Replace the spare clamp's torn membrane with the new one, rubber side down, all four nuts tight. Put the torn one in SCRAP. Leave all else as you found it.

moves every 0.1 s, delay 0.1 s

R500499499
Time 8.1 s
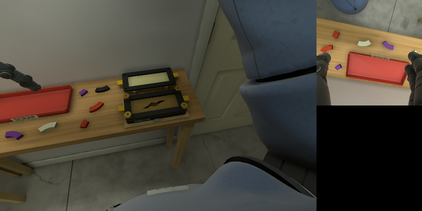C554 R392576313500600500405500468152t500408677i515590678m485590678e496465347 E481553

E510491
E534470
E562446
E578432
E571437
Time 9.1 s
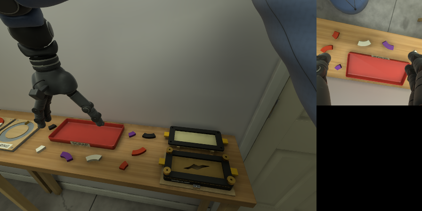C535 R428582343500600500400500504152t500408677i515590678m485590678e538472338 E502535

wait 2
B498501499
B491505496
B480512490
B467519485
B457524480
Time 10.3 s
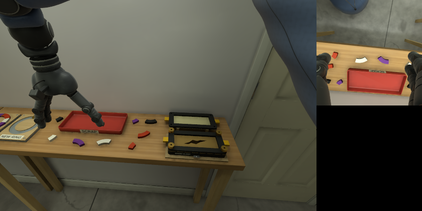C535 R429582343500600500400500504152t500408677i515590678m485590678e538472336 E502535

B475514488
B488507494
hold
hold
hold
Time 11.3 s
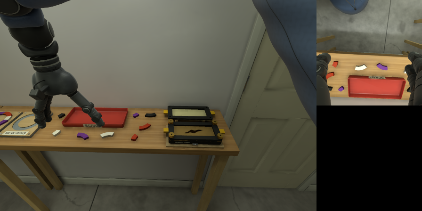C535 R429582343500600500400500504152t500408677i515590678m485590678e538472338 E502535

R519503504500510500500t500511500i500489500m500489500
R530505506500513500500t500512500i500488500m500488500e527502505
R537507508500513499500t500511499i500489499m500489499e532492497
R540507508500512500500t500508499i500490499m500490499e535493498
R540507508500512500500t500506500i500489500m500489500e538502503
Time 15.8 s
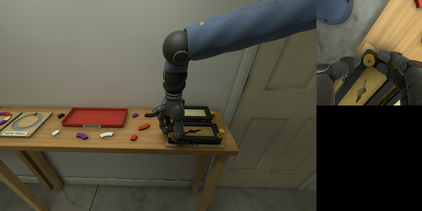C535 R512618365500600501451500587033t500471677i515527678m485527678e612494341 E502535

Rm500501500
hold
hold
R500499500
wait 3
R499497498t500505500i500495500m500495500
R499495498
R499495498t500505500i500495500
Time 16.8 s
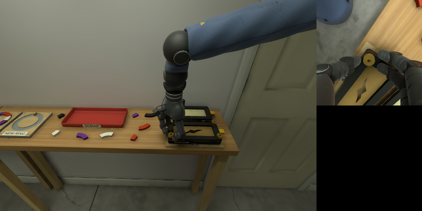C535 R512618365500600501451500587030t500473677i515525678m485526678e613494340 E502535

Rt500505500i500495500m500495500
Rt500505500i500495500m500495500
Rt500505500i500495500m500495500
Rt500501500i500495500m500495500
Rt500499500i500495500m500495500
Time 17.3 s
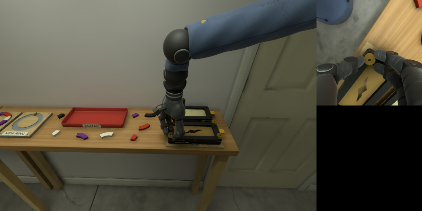C535 R512617365500600500451500587016t500479677i515518678m485519678e613494340 E502535

Ri500495500m500495500
R499499500500497500500i500500499m500495500
R499499499500480500500m500495500e499496498
R499499499500462500500t500505499i500496499m500498499
R499499499500453500500t500511496i500490497m500495497e497493497
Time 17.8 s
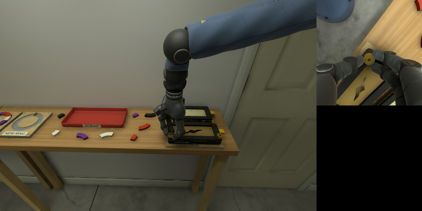C535 R512617365500600500435500576015t500477677i515517678m485513678e612492340 E502535

R499499499500451500500t500517493i500485495m500491495
R499499499500451500500t500517492i500485494m500490495e497493497
R499499499500451500500t500516493
R499499499500451500500m500491497e497492497
R499499499500451500500t500515494m500492497
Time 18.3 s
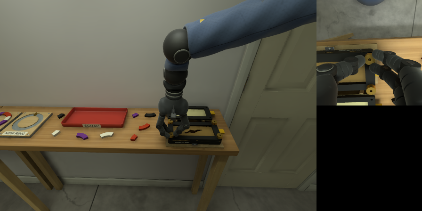C535 R512617365500600500401500487010t500481676i515515678m485511676e610487338 E502535

R499499498500451500500i500485494e497492497
R499500498500451500500t500513495i500487495m500493497
R499500498500451500500t500509497i500490497m500496499e496492496
R499500499500451500500t500505499i500493498m500499500
R499500498500451500500e496493497
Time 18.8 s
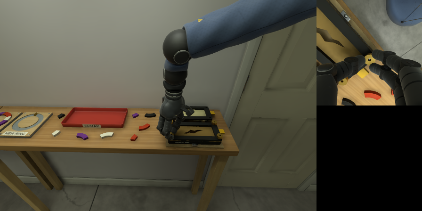C535 R512617365500600500442500418010t500480676i515515678m485511677e607482336 E502535

R500500498500451500500
R499500499500451500500t500505498i500494498m500499500e496492497
R500500499500451500500
R500500499500451500500e495492496
R499500499500451500500
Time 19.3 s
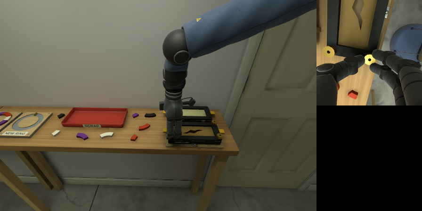C535 R512617365500600500529500404011t500479676i515515678m485512677e604477334 E502535

R500500499500451500500e494491496
R500500499500452501500
R500500499500451500500e495492496
R499500499500451500500
R499500499500451500500e492491496
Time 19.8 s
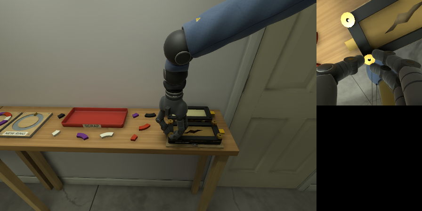C535 R512617365500600500593500464011t500479676i515515678m485512677e600472331 E502535

R499500499500452500500
R499500499500451500500e493491495
R499500499500451501500t500506498i500493497
R499500499500451501500t500507498i500492497e493492496
R499500499500451500500
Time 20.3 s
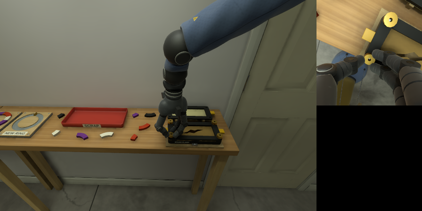C535 R512617365500600500586500551011t500480676i515515678m485512677e596466328 E502535

R499500499500451500500t500507498
R499500499500456500500e493494496
R499500499500473500500
hold
hold
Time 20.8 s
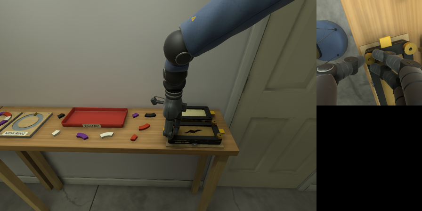C535 R513617365501600500533500594011t500480676i515515678m485512678e592463326 E502535

Rm500497499
Rt500503499i500496499m500499500e506506504
Rt500499500i500501500m500501500e510510506
R499499499t500498500i500502500m500502500e511511507
R499499499500503500500t500497500i500503500m500503500e514515509
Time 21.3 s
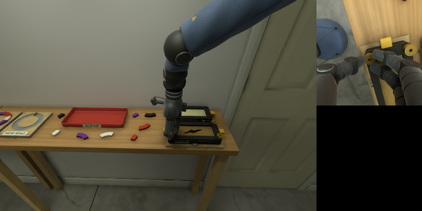C535 R513616365500600500533500594013t500479676i515516678m485513678e595465327 E502535

R498500500500520500500t500496500i500503500m500504500e523527516
R499500500500539500500t500495500i500508499m500511500
R499499500500548500500t500497500m500512500
R498498499501549499500i500505500m500509501
R498498499501549499500m500503500
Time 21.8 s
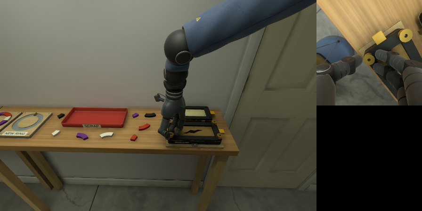C535 R512617365500600500578500562027t500474676i515524678m485524677e603475332 E502535

R499499499500549499500e507511505
R499500499500549500500m500499500
R499499499500549500500e507511505
R499499499500549500500
R499499499500549499500e506510505
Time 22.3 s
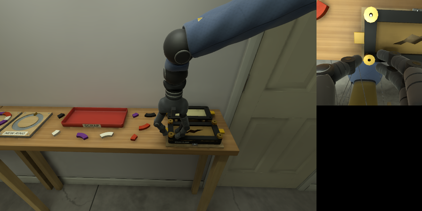C535 R512617365500600500597500476028t500474676i515525678m485525678e606481335 E502535

R499499499500549499500
R499498500500548500500e506510504
R500499500500548500500
R499500499500549500500
R499500499500549499500e504510505
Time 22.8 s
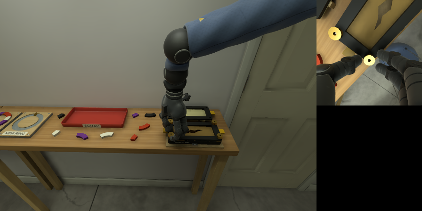C535 R512617365500600500533500405028t500474676i515525678m485525678e610486337 E502535

R499499499500549499500
R499498499500549499500e505509504
R499499499500548500500
R499499499500548500500e505510503
R500499498500546500500e502507502
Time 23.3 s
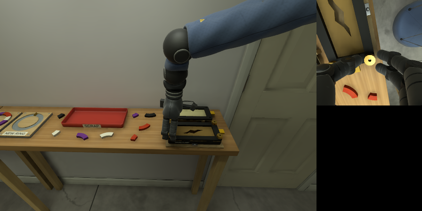C535 R512617365500600500454500411028t500474676i515525678m485525678e611491339 E502535

R499499498500546499500e500500500
R499499499500547499500
R499499499500548500500e504507502
R499499499500548500500
R499499499500549500500e505509503
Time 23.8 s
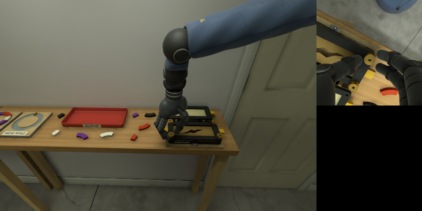C535 R513617365500600500402500479028t500474676i515525678m485525678e612492340 E502535

R499499499500549500500
R499498499500549500500
R499499498500549500500e504509503
R499499499500549499500
R498499499500546499500
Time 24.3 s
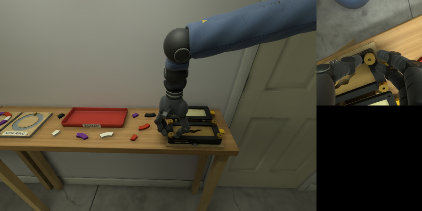C535 R512617365500600500423500564028t500474676i515525678m485525678e613497341 E502535

R498499499500530500500
R499499499500512500500e503502500
hold
hold
R499500499t500503500i500496500m500497500
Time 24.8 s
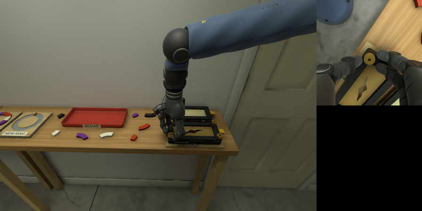C535 R512617365500600500451500587028t500474676i515525678m485525678e614498342 E502535

R499501499t500505500i500495500m500495500
Ri500495500
Rt500504500i500495500m500495500
Rt500499500i500495500m500495500
Ri500495500m500495500
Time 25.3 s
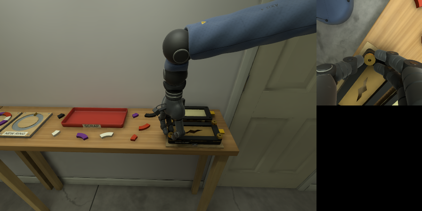C535 R512617365500600500451500587018t500478677i515519678m485519678e614498342 E502535

Ri500494500m500495500
Ri500499500m500495500
Rt500501500i500498499m500499500
R499499498500497500500t500507498i500494497m500496498
R499499498500480500500t500512496i500490496m500492496
R499499499500462500500t500512496i500489496m500491496e500496498
